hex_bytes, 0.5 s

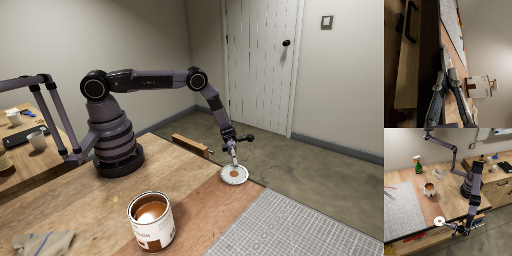R 102 531 693, -1 16 -99, 0 -99 -16, 3. Camera 1418, -5 46 89, 99 11 0

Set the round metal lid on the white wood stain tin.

52DB779DF77B780808FFF
